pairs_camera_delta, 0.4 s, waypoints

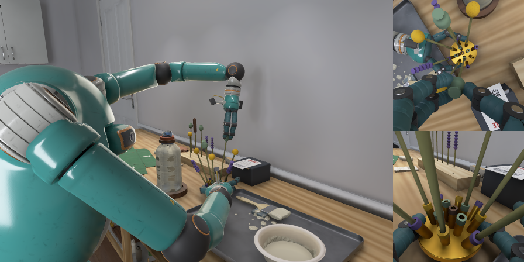R 82 203 1027, 6 1 100, 99 -16 -6, 86, tips 0 -51 148, 12 76 146, -12 28 147. L 114 14 1021, -12 99 2, -8 -3 100, 10, tips 0 13 144, 12 -15 146, -12 -13 146. Base. Camera 447, -3 -98 -21

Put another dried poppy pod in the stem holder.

R: position x=+0 y=+1 z=+0 rotation rx=-0.1 ry=+0.0 rz=+0.1 grip=-15 thumb thumb_x=+0 thumb_y=+5 thumb_z=+1 index index_x=+0 index_y=+0 index_z=+0 middle middle_x=+0 middle_y=-12 middle_z=-4 | L: position x=-4 y=+22 z=+6 rotation rx=+0.0 ry=+0.0 rz=+0.1 grip=-10 thumb thumb_x=+0 thumb_y=-25 thumb_z=-14 index index_x=+0 index_y=+20 index_z=-9 middle middle_x=+0 middle_y=+20 middle_z=-10
